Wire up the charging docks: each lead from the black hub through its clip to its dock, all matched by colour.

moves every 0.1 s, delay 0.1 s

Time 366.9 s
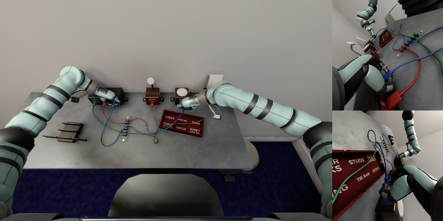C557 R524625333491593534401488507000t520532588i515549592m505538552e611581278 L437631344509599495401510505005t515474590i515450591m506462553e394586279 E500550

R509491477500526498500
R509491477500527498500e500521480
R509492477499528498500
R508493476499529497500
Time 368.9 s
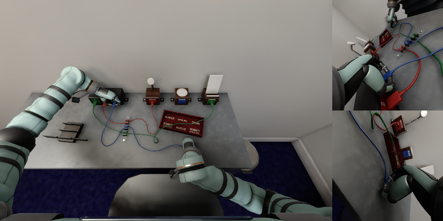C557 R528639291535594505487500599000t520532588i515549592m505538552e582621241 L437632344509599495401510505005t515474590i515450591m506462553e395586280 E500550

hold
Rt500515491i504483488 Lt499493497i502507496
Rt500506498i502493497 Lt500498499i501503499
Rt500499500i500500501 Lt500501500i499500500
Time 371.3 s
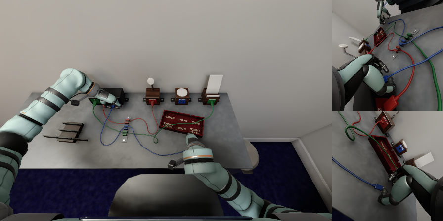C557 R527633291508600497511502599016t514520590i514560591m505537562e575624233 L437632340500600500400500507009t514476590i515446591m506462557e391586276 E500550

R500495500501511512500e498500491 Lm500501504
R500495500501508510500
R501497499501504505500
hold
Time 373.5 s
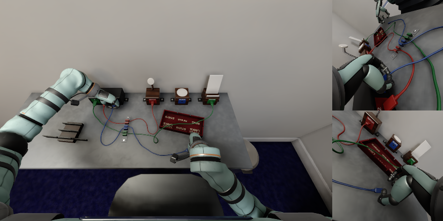C557 R526631292494600498523504597016t514520590i514560591m505537562e575624230 L437632340500600500400500507000t515469590i516457592m506463557e391586276 E500550

hold
L502497500500499501500
L503496502t501494497i501506496m500500501
L503496504i501507496
L502497505t500493497
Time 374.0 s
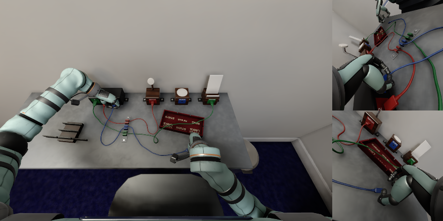C557 R526631292494600498523504597016t514520590i514560591m505537562e575624230 L437632341499600500400499506000t516469590i517457592m506463556e392586277 E500550

L502498506
R500499500 L502498507t498495498i498504497
L501498508i498504497m500500501
L501498508m500500502
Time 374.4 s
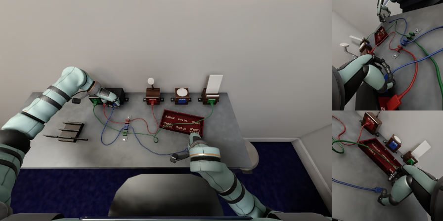C557 R526631292494600498523504597016t514520590i514560591m505537562e575624231 L438632343500600500400500506000t518469591i517456592m506463557e393586280 E500550

Li501505497
Lt498494497i501506497
L500498502
L500498498t498493497i501507496
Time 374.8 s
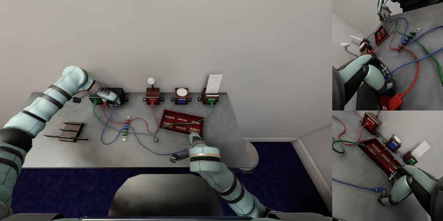C557 R526631292494600498523503597016t514520590i514560591m505537562e574624231 L437632344499600500400499506000t517469591i516456592m506463559e393586280 E500550

L501498498
Lt499492496i502508495m500500499
hold
L501498499t499491495i502509494
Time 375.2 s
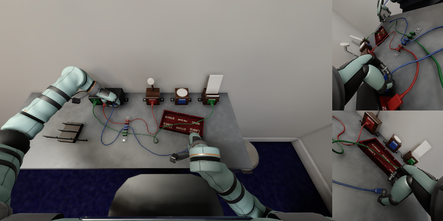C557 R526631292494600498523504597016t514520590i514560591m505537562e575624230 L437631342499600500400499506000t517469591i516456592m506463558e392585278 E500550

R501499499
R501500499500495500500 Lt499490494i502510493
R500501498500489500500
R500502498500485501500 Lt500488494i503511493
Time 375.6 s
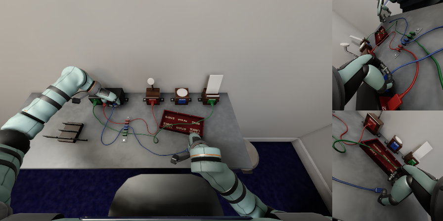C557 R526632291494600497515504599016t514520590i514560591m505537562e578623231 L438631342500600500400500506000t517469590i516456592m506463558e392585278 E500550

R499503499500482501500e533490519 Lt500488493i502512492m500500499
R499503499500481501500
R499502498500481501500 Lt500487492i503513491
R499502498500481500500
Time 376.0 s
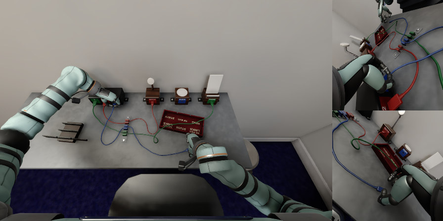C557 R525633291494600496487504599016t514520590i514560591m505537562e592618239 L437631342499600500400499506000t516469591i516457592m506463557e392585278 E500550

R499502498500482500500 Lt500485491i503514490m500500499
R499502499500485501500e523484517
R500502499500488501500 Lt501484490i504515489
R501503499 Li504515488m500500499
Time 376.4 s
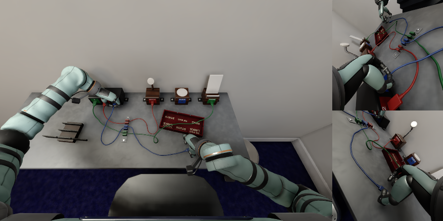C557 R524635290495600495464503593016t514520590i514560591m505537562e601612245 L437631342499600500400499506000t516469591i516457592m506463556e392585278 E500550

R500505499 Lm500500498
R500506499 Lt500486492i503513491
R501507499500500500500 Lt500488493i503512492m500500498
R500508499 Lm500499498
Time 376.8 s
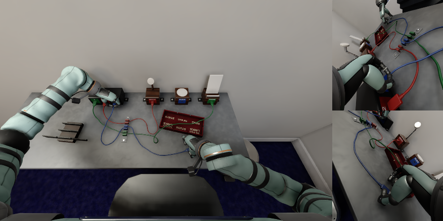C557 R524638290495600494463504593016t514520590i514560591m505537562e602611244 L437631342499600500400499506000t516469591i516457592m506463554e392585278 E500550

R500509499
R501505499
hold
R501502499
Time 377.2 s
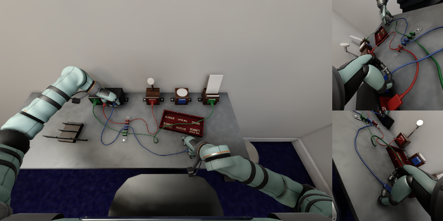C557 R524640291495600495463503593016t514519590i514559590m505537562e603611244 L437631342499600500400499506000t516469591i516457592m506462553e392585278 E500550

Rt499499501i499500503
Rt500502501i500499502
Rt500504501i500497502
Rt500505500i500496501
hold
Ri500496501
hold
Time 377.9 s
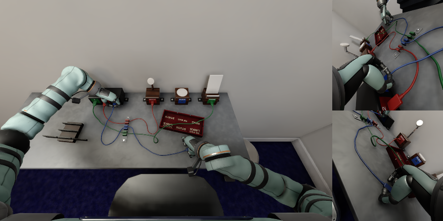C557 R524640291495600495463503593010t514524590i515556590m505537562e603611244 L437631342499600500400500506000t516469591i516457592m506462553e392585278 E500550

Rt500502500i500497501
Ri500497501
Rt500502500i500496501
Rt500503500
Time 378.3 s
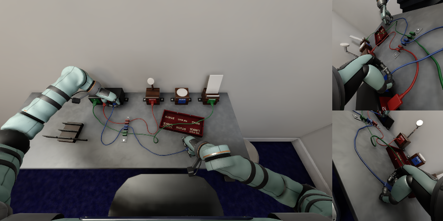C557 R524640291495600495463503593007t514526590i515554590m505537562e603611244 L437631342499600500400499506000t516469591i516457592m506462553e392585278 E500550

Ri500497501
Ri500497501
Rt500502500i500497501
Rt501498500i500501501
Rt501507496i501493497m500500499
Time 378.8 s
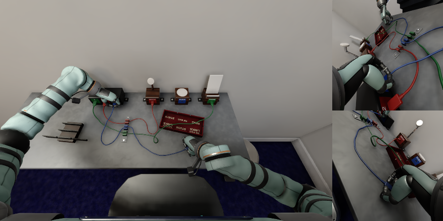C557 R524640291495600495463503593003t514528590i515551591m505537562e603611244 L437631342499600500400499506000t516469591i516457592m506462553e392585278 E500550

Rt502516491i503485491m500500497
R501501498t503522486i504480487
R501497498t503521487m500500497
R501493498t503522486i504479487m500500497
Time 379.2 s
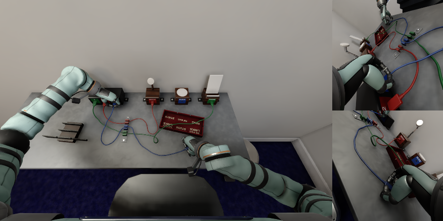C557 R524640291495600495463503593002t515529589i516550590m505537559e603611244 L437631342499600500400499506000t516469591i516457592m506462553e392585278 E500550

R500487499t503522485i504479485
R500484499m500500497
R500489499t503523484
hold
